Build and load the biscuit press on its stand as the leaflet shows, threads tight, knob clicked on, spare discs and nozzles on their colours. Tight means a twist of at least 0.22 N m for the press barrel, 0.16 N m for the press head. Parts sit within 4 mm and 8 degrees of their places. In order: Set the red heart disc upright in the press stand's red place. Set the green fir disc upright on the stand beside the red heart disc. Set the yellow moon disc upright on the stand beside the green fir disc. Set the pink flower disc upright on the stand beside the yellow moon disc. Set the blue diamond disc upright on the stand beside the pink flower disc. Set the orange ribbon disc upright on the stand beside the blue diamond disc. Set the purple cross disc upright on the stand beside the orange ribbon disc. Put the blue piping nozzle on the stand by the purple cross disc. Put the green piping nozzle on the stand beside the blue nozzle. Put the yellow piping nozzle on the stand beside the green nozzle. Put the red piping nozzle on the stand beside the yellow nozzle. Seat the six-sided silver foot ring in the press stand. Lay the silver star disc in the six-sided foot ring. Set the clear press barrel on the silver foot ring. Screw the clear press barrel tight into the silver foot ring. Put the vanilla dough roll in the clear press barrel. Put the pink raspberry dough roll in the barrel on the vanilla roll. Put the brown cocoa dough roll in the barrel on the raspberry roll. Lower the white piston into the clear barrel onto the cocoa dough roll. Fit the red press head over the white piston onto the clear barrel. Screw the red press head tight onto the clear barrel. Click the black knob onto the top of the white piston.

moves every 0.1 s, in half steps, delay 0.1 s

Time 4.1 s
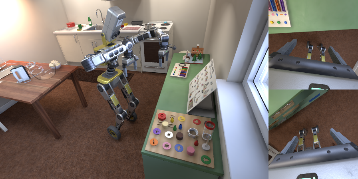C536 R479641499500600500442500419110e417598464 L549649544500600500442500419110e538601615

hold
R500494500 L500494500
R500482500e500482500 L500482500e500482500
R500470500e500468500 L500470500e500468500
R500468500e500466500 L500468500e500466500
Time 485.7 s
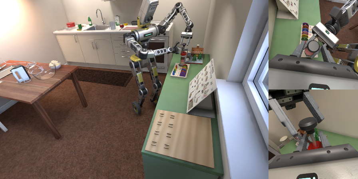C536 R622656631590517541541500409041e506639580 L614645627465574443415500552056e617569720

R481496493 L499484502
R467494486 L493470502
R452490478 L486460506
R439488472 L469456512
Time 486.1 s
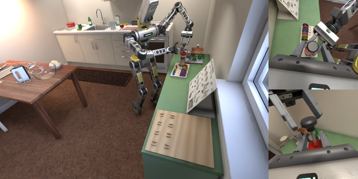C536 R618656630590517540541500409041e503639578 L614641628465574443415500552056e615568721

R432486470 L455456518e469488535
R427486466 L446458522e472500546
R428486467 L441460523e476508547
R445490476 L453470518e480506534
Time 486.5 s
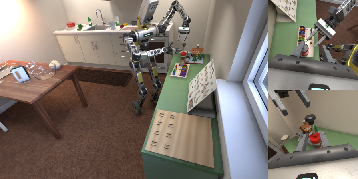C536 R603653623590517540541500409041e488637572 L605632631465574443415500552056e608565728

R465492486 L470482510e489506522
R485498494 L488492505
L498498501
L500500500
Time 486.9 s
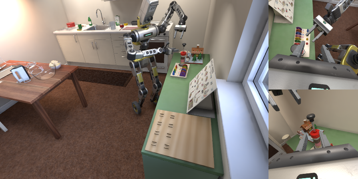C536 R595651619590517540541500409041e479634569 L598627634465574443415500552056e605566734

hold
hold
hold
hold
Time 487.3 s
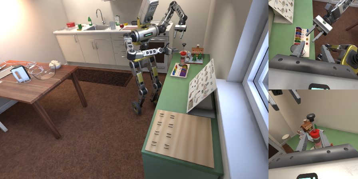C536 R595651619590517540541500409041e479633569 L598627634465574443415500552056e605566734

hold
hold
hold
hold
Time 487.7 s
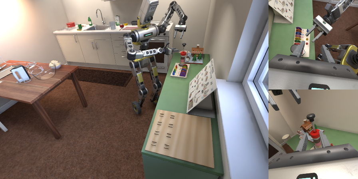C536 R595651619590517540541500409041e479633569 L598627634465574443415500552056e605566734

done
